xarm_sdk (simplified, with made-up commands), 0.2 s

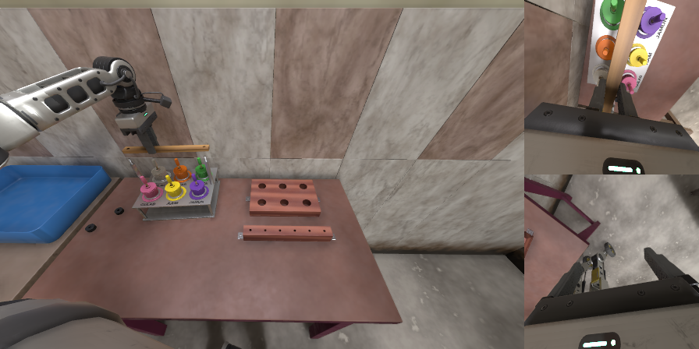R 270 -400 1053, 0 0 -100, -34 -94 0, 110. L 467 482 1030, 0 0 -100, -94 -34 0, 21. Base. Camera 120 23 1341, 70 21 -68, 28 -96 0
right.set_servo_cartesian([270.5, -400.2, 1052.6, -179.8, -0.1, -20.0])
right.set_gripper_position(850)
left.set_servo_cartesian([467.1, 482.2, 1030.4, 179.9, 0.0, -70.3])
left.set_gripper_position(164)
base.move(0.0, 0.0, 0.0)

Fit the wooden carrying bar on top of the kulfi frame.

right.set_servo_cartesian([270.4, -400.2, 1052.7, -179.8, -0.1, -20.0])
left.set_servo_cartesian([464.2, 481.4, 1029.9, 179.9, -0.1, -70.3])
left.set_gripper_position(78)
